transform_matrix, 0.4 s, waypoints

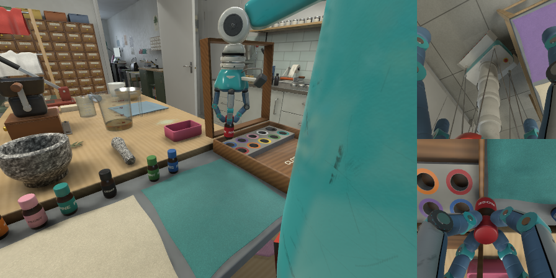R 319 -528 997, 0 1 -100, 91 42 1, 17, tips 0 -15 123, 15 0 123, 0 15 123, -15 0 123. L 323 327 1169, 0 1 -100, 100 -1 0, 126, tips 0 73 123, 73 0 123, 0 -73 123, -73 0 123. Base. Head -60 24. Camera 123 -80 1152, 46 -79 -41, -86 -51 0
right matrix: -0.423 0.906 0.003 0.319 0.906 0.423 0.011 -0.528 0.008 0.008 -1.000 0.997; gripper: 0.017; thumb: 0.000 -0.015 0.123; index: 0.015 0.000 0.123; middle: 0.000 0.015 0.123; ring: -0.015 0.000 0.123
left matrix: 0.014 1.000 0.000 0.323 1.000 -0.014 0.009 0.327 0.009 0.000 -1.000 1.169; gripper: 0.126; thumb: 0.000 0.073 0.123; index: 0.073 0.000 0.123; middle: 0.000 -0.073 0.123; ring: -0.073 0.000 0.123
base: 0.000 0.000 0.000
head: -1.041 0.420

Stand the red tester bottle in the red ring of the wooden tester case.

right matrix: -0.423 0.906 0.001 0.289 0.906 0.423 0.011 -0.561 0.009 0.006 -1.000 0.970; gripper: 0.002; thumb: 0.000 -0.002 0.116; index: -0.006 0.000 0.111; middle: 0.000 -0.006 0.111; ring: 0.004 0.000 0.112
base: 0.000 0.000 0.001
